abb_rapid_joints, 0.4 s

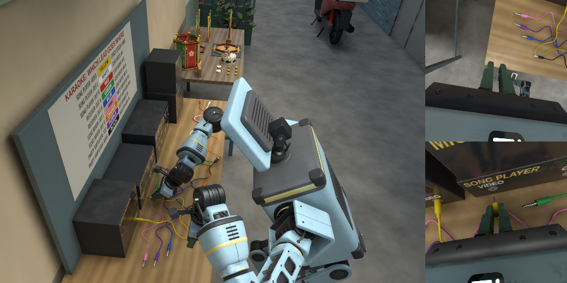R joints 129 20 -111 98 51 -66 90, 631 -60 819, 64 2 -77, 3 -100 0, 10. L joints 145 70 -73 124 107 -108 58, 405 326 1058, 24 0 -97, 1 -100 0, 12. Torso joints 322. Base. Camera 312 960 1934, 5 -80 -60, -99 -10 4
T_ROB_R: MoveAbsJ [128.7,20.0,-110.5,97.6,51.1,-65.6,90.4], vmax, fine, tool0;
T_ROB_R: g_MoveTo 10.3;
T_ROB_L: MoveAbsJ [144.6,69.7,-73.3,124.1,106.7,-108.4,57.8], vmax, fine, tool0;
T_ROB_L: g_MoveTo 11.5;
Set_torso [322.4];
Set_base [0.0,0.0,0.0];

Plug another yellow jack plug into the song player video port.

T_ROB_R: MoveAbsJ [128.1,19.2,-109.9,93.5,52.0,-64.0,87.5], vmax, fine, tool0;
T_ROB_R: g_MoveTo 0.0;
T_ROB_L: MoveAbsJ [144.6,69.7,-73.3,124.1,106.8,-108.4,57.8], vmax, fine, tool0;
Set_base [0.0,-0.1,0.0];
